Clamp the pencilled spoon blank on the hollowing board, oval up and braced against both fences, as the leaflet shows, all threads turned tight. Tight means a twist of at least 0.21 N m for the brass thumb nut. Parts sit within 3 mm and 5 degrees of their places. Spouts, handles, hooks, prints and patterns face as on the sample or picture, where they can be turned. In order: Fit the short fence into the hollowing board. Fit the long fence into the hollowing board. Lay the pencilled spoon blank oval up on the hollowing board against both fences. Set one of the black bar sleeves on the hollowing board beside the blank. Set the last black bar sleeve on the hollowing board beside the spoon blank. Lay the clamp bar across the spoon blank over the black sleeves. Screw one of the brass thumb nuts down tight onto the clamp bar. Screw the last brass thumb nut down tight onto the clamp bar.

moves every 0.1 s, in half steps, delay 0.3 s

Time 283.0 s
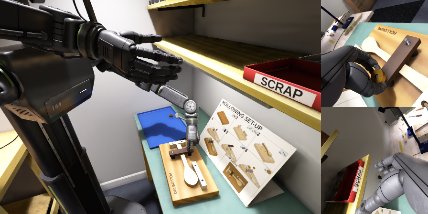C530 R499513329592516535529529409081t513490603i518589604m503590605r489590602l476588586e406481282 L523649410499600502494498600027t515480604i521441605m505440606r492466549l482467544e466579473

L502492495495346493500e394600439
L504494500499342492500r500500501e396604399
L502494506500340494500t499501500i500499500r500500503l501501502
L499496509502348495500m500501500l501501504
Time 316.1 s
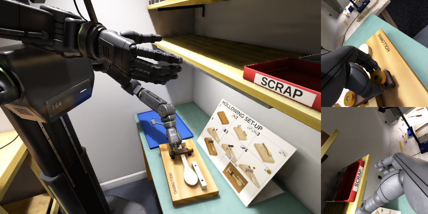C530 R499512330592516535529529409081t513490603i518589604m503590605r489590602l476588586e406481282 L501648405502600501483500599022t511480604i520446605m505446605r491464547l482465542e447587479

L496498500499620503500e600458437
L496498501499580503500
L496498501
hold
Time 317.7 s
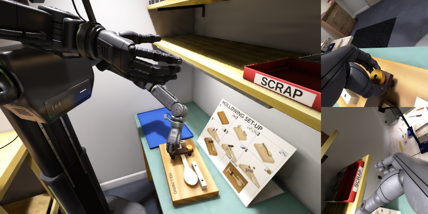C530 R499512329592516535529529409081t513490603i518589604m503590605r489590602l476588586e406481282 L501648406501600500533499595028t513483605i520442606m505442606r491464547l482465542e466577476

L499492492492350497500i499500499
L500492496494346496500i500501499m500503499
L503492503496342495500i500501500
L504492509498338494500t500499500i501499500m500499500r500500501l500500501
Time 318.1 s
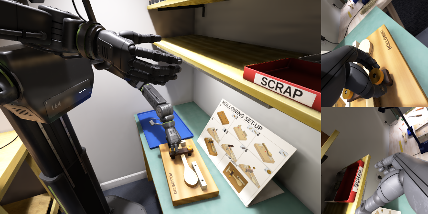C530 R499513329592516535529529409081t513490603i518589604m503590605r489590602l476588586e406481282 L500649406499600502455498589033t513485605i519438606m505439605r491464547l482465542e454578485

L502494510500342496500m500498501l500501503
L499496509501380497500
L498498507501426497500r500503503
L498498505t499499500r500502505l500500503
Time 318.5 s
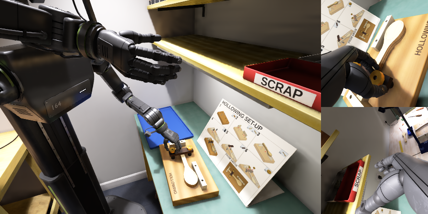C530 R499512330592516535529529409081t513490603i518589604m503590605r489590602l476588586e406481282 L501648405500600499402500518032t513484605i520438605m505440605r491464548l482465543e428599467

Li500501500r500500504
Lr500500503l500500503
hold
Lt500497500i500502500m500502500r500501503l501501502
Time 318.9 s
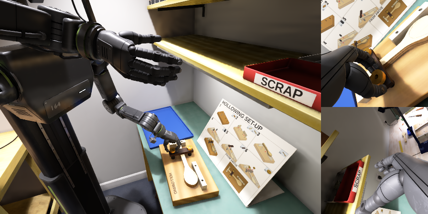C530 R499513329592516535529530409081t513490603i518589604m503590605r489590602l476588586e407481282 L501648405501600499401501487032t513483605i520438605m505439605r491467551l481466546e423603457

L498498501500506500500t500495500i500504500m500505500l501501502
L498498501500516500500t500495500i500504500m500505500r500500502
L499500503500552500500t500495500i500504500m500505500
L499500503502594499500t500498500i500501500m500501500
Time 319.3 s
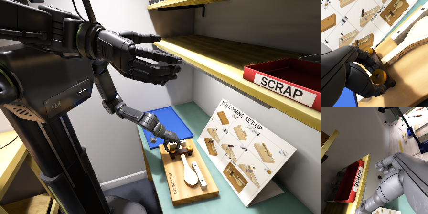C530 R499512329592516535529529409081t513490603i518589604m503590605r489590602l476588586e406481282 L501648406501600499401501486029t513482605i520440605m505440605r491467554l482467549e422603456

L499500503501628497500t500494498i499502499m500503498r500499499l500500499e597424642
L498498501499646498500t500489497i499504499m500505498r500500497l501500498
L499500503500652500500t500487497i499505499m500506498
L498498505499652503500t500487497r500500498l501500498
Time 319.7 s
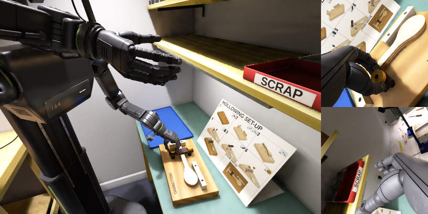C530 R499512329592516535529529409081t513490603i518589604m503590605r489590602l476588586e406481282 L501648405501600500402501517025t513480605i520442605m505443606r491467555l482467550e425601463

L502498510501648502500m500506498r500500498l501500498e647384539
L505496513500642500500i500501500r500500498
L506496509497644499500r500500498l500500498
L506494504496648500500
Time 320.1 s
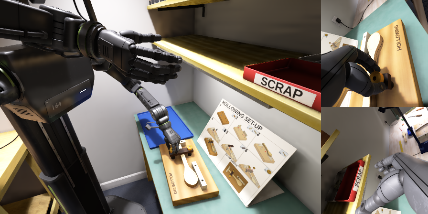C530 R499512330592516535529529409081t513490603i518589604m503590605r489590602l476588586e406481282 L500648405500600501455499590022t513478604i519446605m505443605r492466552l483467548e453580485

L504494500494652500500t497491498i499505499m500508498r500500498l500500498
L502494499494652502500
L501494497496618501500e561500420
L501494497498574501500t496491497r500499498l500499499
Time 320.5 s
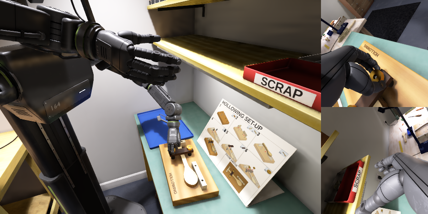C530 R499512329592516535529529409081t513490603i518589604m503590605r489590602l476588586e406481282 L500648406501600502522498598022t515477604i520443605m505442605r492467551l482467546e463575481

hold
hold
L499496498500504500500
Lt495490497i500504499r500499499l500499499
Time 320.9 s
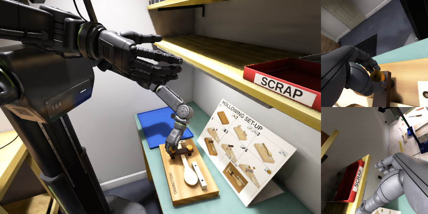C530 R499513330592516535529529409081t513490603i518589604m503590605r489590602l476588586e406481282 L501648406501600499574500568022t515477604i520444605m505442606r492466548l482466544e473575469

Lt496491498i500503499m500506498
L501496497500496500500t499496499i500501499m500503499
L499496498500486500500t501500500i500499500m500499500r500501501l500501501
L499496498500452500500t501501500m500499500l500501501
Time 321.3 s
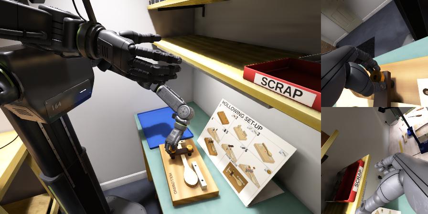C530 R499512330592516535529529409081t513490603i518589604m503590605r489590602l476588586e406481282 L501648406501600499575500566022t514478604i520444605m505442606r492465548l482466543e473575469

L499498498500410500500t500502500i499498500m500498500
L498498501500376500500t500502500i499498500m500498500
L497498503498356501500t500503500i499497500m500497500
L496498501497350499500e434494571
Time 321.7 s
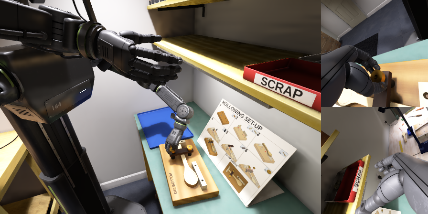C530 R499513329592516535529529409081t513490603i518589604m503590605r489590602l476588586e406481282 L501648406501600499565500576025t515479604i520442605m505441606r492466548l482466544e472575470

L494496496494348500500i500499500e408530549
L494494491493350498500
L497492493493348498500e356600484
L502492499496344495500t499500500r500500502l500500501
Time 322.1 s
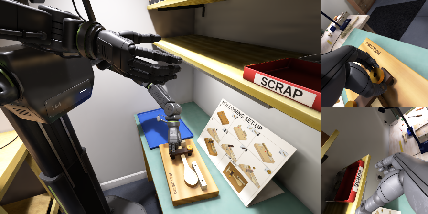C530 R499512330592516535529529409081t513490603i518589604m503590605r489590602l476588586e406481282 L501649406500600502485498599031t515482604i519438605m505438606r492466548l482466544e460574484

L505494507499340496500m500501500r500499504l500500503
L504496511500338496500t498500500r500500504
L503498512501342497500r500501503
L497498510501378497500r500501503l501501503
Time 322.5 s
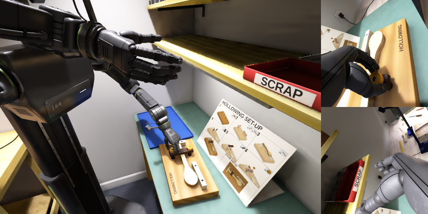C530 R499512330592516535529529409081t513490603i518589604m503590605r489590602l476588586e406481282 L500648404499600499425500567031t514482604i519439605m505438606r492466549l481466545e444586482

L495500509502424499500r500500503l501501503e456532412
Le484514459
L497500503i501500500
hold
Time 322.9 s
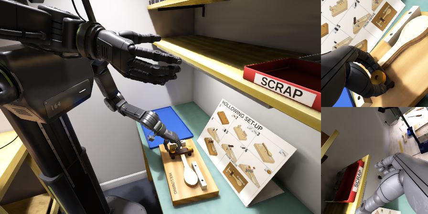C530 R499512329592516535529529409081t513490603i518589604m503590605r489590602l476588586e406481282 L501648405501600498400501496031t513482604i519439605m505438606r492467554l482467548e424602461

hold
L498498501502506499500t500498500i500502500m500503499
L499498498502518499500t500495500i500505500m500506499
L500500500502556499500
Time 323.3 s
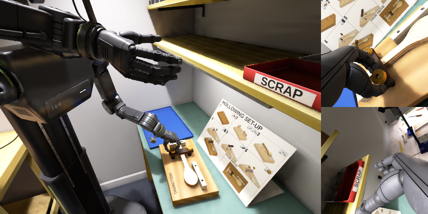C530 R499512330592516535529529409081t513490603i518589604m503590605r489590602l476588586e406481282 L501648406501600499401501486031t513482604i520439605m505439606r492466555l482467550e422604456

L501500502500598500500t500495500i500505500m500505500e563448617
L499500503499630498500t500501500i500505500m500499500
L499500503500646500500t500497499i499501499m500501499
L497500503498652501500t500491498i499502499m500503499r500500499l500500499
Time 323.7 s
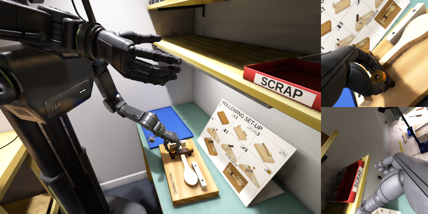C530 R499512329592516535529529409081t513490603i518589604m503590605r489590602l476588586e406481282 L501648405501600500400501503025t513480605i520442605m505442605r492466555l482467550e423603459

L498498505498652501500t500486497i499503499m500506498r500500497l500500498
L503498512500648500500t500486497i500504499l501500498
L508496514500642500500m500505498l501500498e618420500
L511496511497644499500t497489497r500500498l501500498
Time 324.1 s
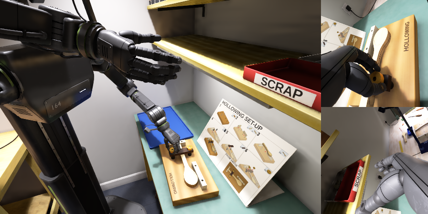C530 R499512330592516535529529409081t513490603i518589604m503590605r489590602l476588586e406481282 L500648404501600500432500573023t514480604i519445605m505443605r492466555l482467549e440589479

L509494505496648500500t495491497i499503499m500507498r500500498
L507494502494652500500t493493498i499505499r500500498l500500498
L504494499494650502500r500500498l500500498e572504405
L504494499496614501500
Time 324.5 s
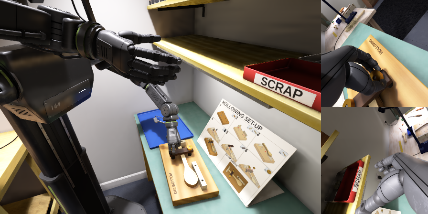C530 R499512329592516535529529409081t513490603i518589604m503590605r489590602l476588586e406481282 L500649406501600502504498600019t517475604i520445605m506442605r492466552l483467547e461575483

Lt493492498r499500498l500499498
L503494497498530501500
L502494495500512500500
Lt493492497r500499499l500499499
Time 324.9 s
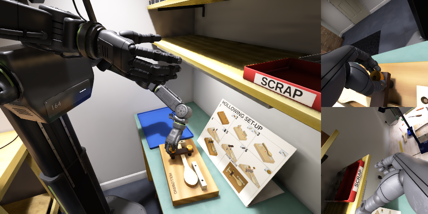C530 R499513330592516535529529409081t513490603i518589604m503590605r489590602l476588586e407481282 L500648406501600499571500570020t516476604i520446605m506442605r492466549l483467544e472576469

hold
hold
L499498498
hold
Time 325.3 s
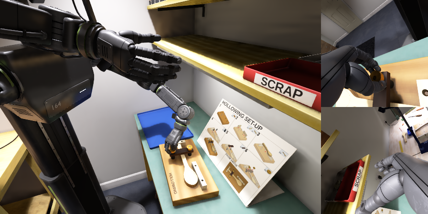C530 R499512330592516535529529409081t513490603i518589604m503590605r489590602l476588586e406481282 L500648406500600499575501566020t515477604i520446605m506442605r492466548l482466543e473576468

Lr500499499l500499500
hold
Lt497492498i499503499
L500496496500496500500t499496499i500501499m500503499
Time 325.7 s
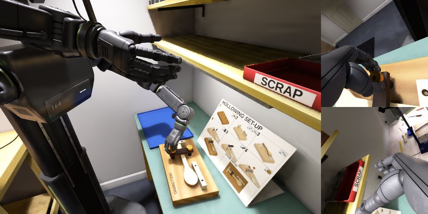C530 R499512330592516535529529409081t513490603i518589604m503590605r489590602l476588586e406481282 L500648406500600499575500566020t513477604i520446605m506442605r492465548l482465543e473575468

L503496492500488500500t500501500i500499500m500499500r500501501l500501500
L503496492500456500500i500499500
L502496495499414498500t499502500i500498500m500498500
L499498498499378498500t499502500i500498500m500497500
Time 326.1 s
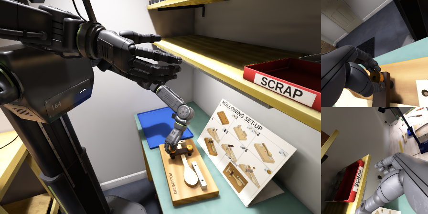C530 R499512330592516535529529409081t513490603i518589604m503590605r489590602l476588586e406481282 L500648406500600499574501568022t514478604i520445605m506441606r492465547l482465543e472575469

L498498501497358499500t500502500i500498500m500497500
L496496501498352501500t500502500
L496496500494352500500t500501500i499500500e424514554
L495494493493354498500
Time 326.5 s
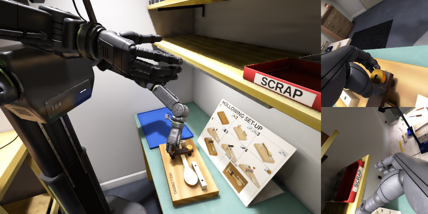C530 R499513329592516535529529409081t513490603i518589604m503590605r489590602l476588586e406481282 L501648406501600501537499593027t513480604i521442605m506439606r492466548l482466543e468575475

L497494493493352498500
L500492496495348498500
L503494503497344497500i500499500r500500502l500500502
L504496509499340496500t500501500i500498500m500501500r500500505l500501503
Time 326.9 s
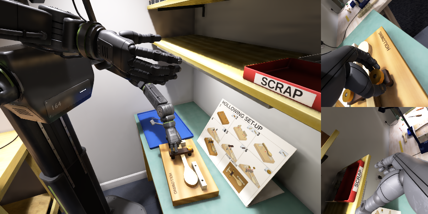C530 R499512330592516535529529409081t513490603i518589604m503590605r489590602l476588586e406481282 L500649405500600501460499592030t513482604i520441605m506438605r492466548l482466543e457576485

L502498510501340497500l501502503
L497498510501368497500l501502503
L494500507502414499500r500500502l501501502
Lm499500500
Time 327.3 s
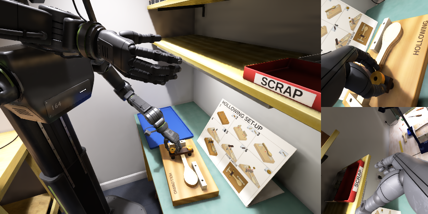C530 R499512330592516535529529409081t513490603i518589604m503590605r489590602l476588586e406481282 L501648405500600498403501523031t513483604i520440605m506438605r492466552l482467546e431597470

Li500499500r500500502l500500501
Ll500500501
Ll500500501
Ll500500501
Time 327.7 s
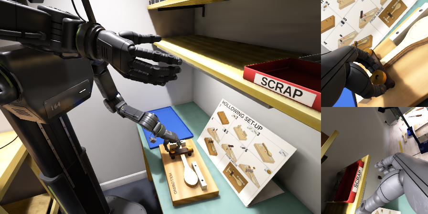C530 R499513329592516535529530409081t513490603i518589604m503590605r489590602l476588586e406481282 L501648406501600499401501487031t513483604i520439605m505439605r492466554l482468548e423603458

Ll500500501
L497498499502502499500t500497500i500503500m500504500l500499501
L498498501500506500500t500496500i500504500m500505500
L498500501500522500500t500496500i500504500m500505500
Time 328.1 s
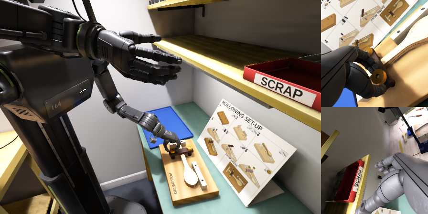C530 R499512329592516535529529409081t513490603i518589604m503590605r489590602l476588586e406481282 L501648406501600499401501486031t513483604i520439605m505439605r492466555l482468549e423603457

L500500500500562500500t500496500i500499500m500501499
L498500501502602499500t500501500i500501500m500501499
L498498501502632499500t500497500i500502500m500503499
L499498503500646500500t500492498i499505499m500506498r500500498l500500498
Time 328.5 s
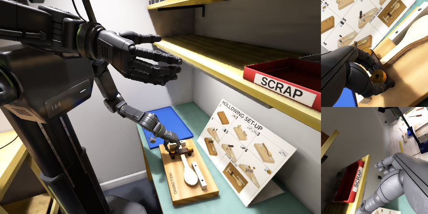C530 R499513329592516535529529409081t513490603i518589604m503590605r489590602l476588586e406481282 L501648405501600500400501492025t513479604i520441605m505442606r492466555l482467550e424603458

L499498503498652501500t500488497i499506499m500507498
L500498504498652501500r500500498l501500498
L502498510498646501500t500488497r500500498l501499498
L507496512499642498500r500500498
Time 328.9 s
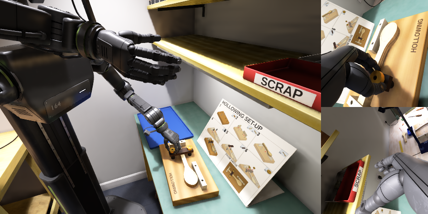C530 R499512330592516535529529409081t513490603i518589604m503590605r489590602l476588586e406481282 L500648405501600501419500558023t513479604i519444605m505442605r492466554l482467549e436593476

L510494509497644499500t498490498m500506499r500500498l500500498
L510494503496648500500t495492498i500502499m500508498r500500498l500500498
L506494500494654500500i500504499r500500498
L506494498494648502500t493493498r500500498l500500498
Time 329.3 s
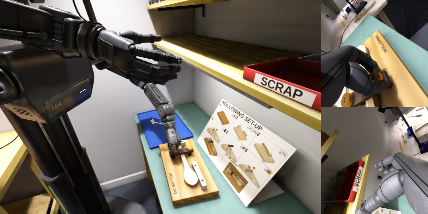C530 R499512329592516535529529409081t513490603i518589604m503590605r489590602l476588586e406481282 L500649405501600502486498599019t517476604i519446605m505442605r492466552l483466546e459576484

L505492496496610501500e554500425
Lt492493498i499503499r500499498l500499499
L502494495498528501500
L502494495
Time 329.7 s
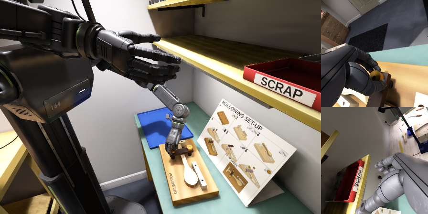C530 R499512330592516535529529409081t513490603i518589604m503590605r489590602l476588586e407481282 L500649406501600500561500579019t517476604i520446605m505442605r492466549l482466544e469575474

Lt491492497i500502499r499499499l500499499
hold
hold
L499498498500500500500
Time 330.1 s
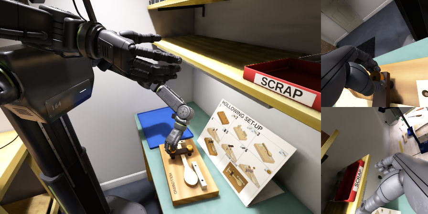C530 R499512330592516535529529409081t513490603i518589604m503590605r489590602l476588586e406481282 L500648406500600499575501567020t517477604i519446604m505443606r492465548l482465543e473575469

hold
hold
hold
L502496493499494498500t495492498i500501500m500506498
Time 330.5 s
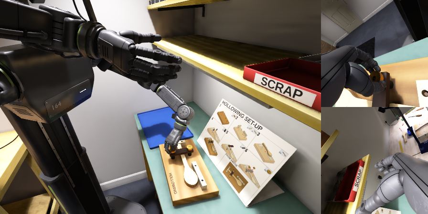C530 R499512330592516535529529409081t513490603i518589604m503590605r489590602l476588586e406481282 L500648407500600499575501566020t515477604i520447604m505442606r491464547l482464543e473575468

L505494491499482498500t498497499i500501500m500503499
L505494491499444498500t500501500i500499500m500499500
L505496491499402498500t500501500
L504496494500370500500t499502500i500498500m499499500
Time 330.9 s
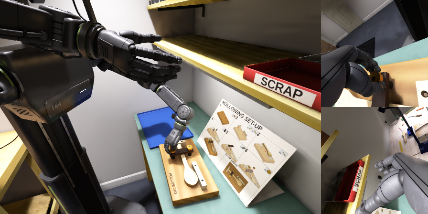C530 R499512330592516535529529409081t513490603i518589604m503590605r489590602l476588586e406481282 L500648407500600499573501569020t514478604i520447604m506442606r491464547l482464543e473575469

L502496499500354500500t499502500i499499500m500498500
L497496499498350501500t499502500i499499500e430500568
L494494496494348500500e404536546
L495494493492348497500i499501499
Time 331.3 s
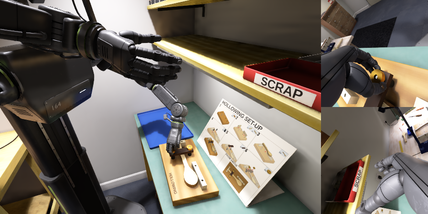C530 R499512329592516535529529409081t513490603i518589604m503590605r489590602l476588586e406481282 L501649406501600501532499595025t514480604i521443605m505441606r491464547l482464543e468574476

L500492494492348497500
L504492500496344495500m500499500r500500501l500500501
L507494506499342496500t499501500i500498501m500500499r500500503l500501503
L504496509500340496500i500497501r500501503l501502505
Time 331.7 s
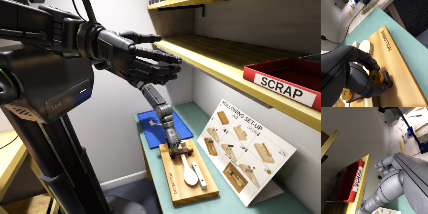C530 R499512330592516535529529409081t513490603i518589604m503590605r489590602l476588586e406481282 L500649405499600501454499589028t514481604i520442604m506438606r491464547l482464543e455578485

L499498509501346497500r500503503
L496498506502386499500r500502503
hold
L494500502502470499500i500499500r500500502l500500501
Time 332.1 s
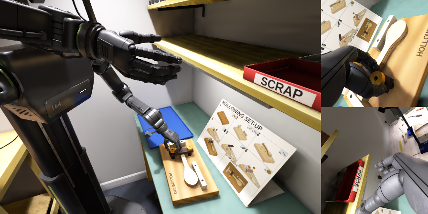C530 R499512329592516535529529409081t513490603i518589604m503590605r489590602l476588586e406481282 L501648405501600499401501516030t513482604i520440605m506439605r491466551l482466547e428599467

Lr500500502l500500501
Ll500500501
Lr500500502l500500501
L498500501500502500500t499498500i500501500m500503500r500499502l500501501
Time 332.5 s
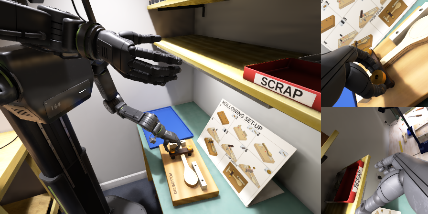C530 R499513329592516535529529409081t513490603i518589604m503590605r489590602l476588586e406481282 L501648405501600499401501487031t513482604i520439605m506439605r491467553l482467548e423603457

L498500501500506500500t499496500i500503500m500505500
L498500501500518500500
L499500503500558500500t500497500i500504500m499500500
L499500503500598500500t500499501i500498501
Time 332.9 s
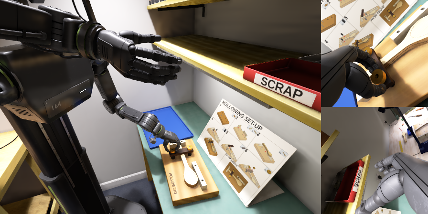C530 R499512329592516535529529409081t513490603i518589604m503590605r489590602l476588586e406481282 L501648406501600500401501486029t513482604i520439605m506440605r492467555l482467549e423603457

L499498503500630500500t500497500i500501500m500503499r500500499
L498498501500646500500t501492498i500502499m500505498r500500498l501499498
L499498503500652500500t501489497i500505499m500507498
L500498504500652500500t500489497r500500497
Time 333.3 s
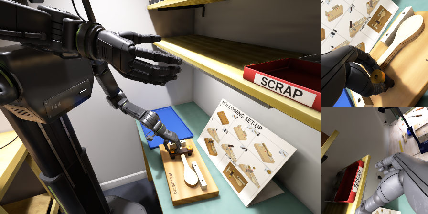C530 R499512329592516535529529409081t513490603i518589604m503590605r489590602l476588586e406481282 L501648405501600500404501528026t513480605i520440606m505441605r492466556l482468550e430598470

L502496510498648501500t500489497i500503499m500507498l500500498
L507496512499644498500r500500498
L511494511497644499500t497490498r500500498l500500498
L510494504496648500500r500500498l501499498
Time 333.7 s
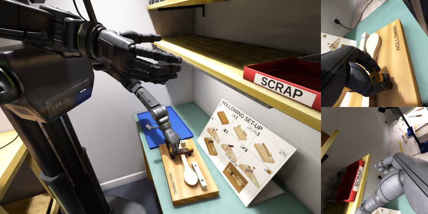C530 R499512330592516535529529409081t513490603i518589604m503590605r489590602l476588586e406481282 L499649404500600501457499590020t515477604i520445604m505443605r492466553l482467547e453580484

L506492500494652500500t493493498i499502500m500508498r500500498
L506494498494650502500t492494498r500500498l500499498
L505494496494614502500e557500421
L504492494496568501500t492493498i500502500r500499498l500500498
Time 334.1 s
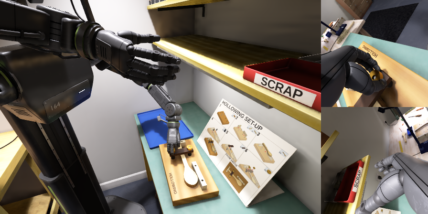C530 R499512329592516535529529409081t513490603i518589604m503590605r489590602l476588586e406481282 L500649406501600502524498597019t518475604i520445604m505442605r492466551l482466545e464574481

hold
L502494495500512500500
Lt491492497r500499499l500499500
hold
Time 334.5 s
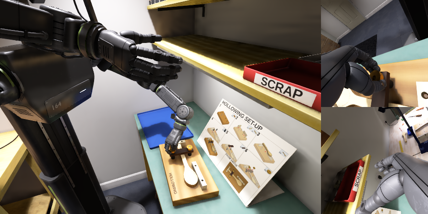C530 R499513330592516535529529409081t513490603i518589604m503590605r489590602l476588586e406481282 L500648406500600498574501568020t517476604i520445605m506442605r492465548l482466543e473575469

hold
L499498498500500500500
hold
hold
